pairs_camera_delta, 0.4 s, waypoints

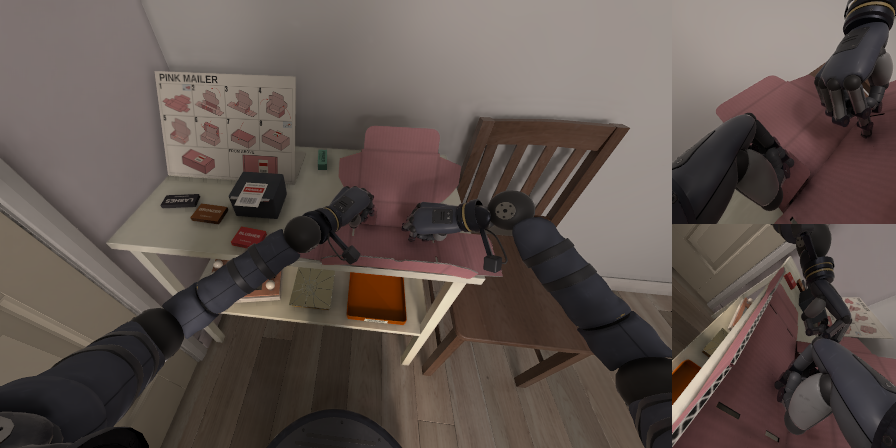R 192 35 649, -12 36 93, -97 -22 -4, 0, tips 21 44 80, 17 49 125, 6 44 74, -10 40 66, -22 38 60. L 88 -30 665, 46 16 87, -51 85 11, 0, tips 21 -44 80, 18 -46 124, 6 -43 74, -10 -40 66, -22 -39 59. Base. Head 6 47. Camera 1273, 0 -68 -73

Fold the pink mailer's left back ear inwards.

R: position x=-1 y=+10 z=+11 rotation rx=-1.0 ry=+0.4 rz=-0.3 thumb thumb_x=+1 thumb_y=+0 thumb_z=+0 index index_x=-2 index_y=+14 index_z=+3 middle middle_x=+0 middle_y=+0 middle_z=+0 ring ring_x=+0 ring_y=+0 ring_z=+0 little little_x=+0 little_y=+0 little_z=+0 | L: position x=-38 y=+11 z=-23 rotation rx=-3.8 ry=-4.3 rz=+1.5 thumb thumb_x=+0 thumb_y=+0 thumb_z=+0 index index_x=-1 index_y=-3 index_z=+1 middle middle_x=+0 middle_y=+0 middle_z=+0 ring ring_x=+0 ring_y=+0 ring_z=+0 little little_x=+0 little_y=+0 little_z=+0 | base forward=+0 left=+0 turn_left=+0.0 | head pan=-0.1 tilt=+0.0
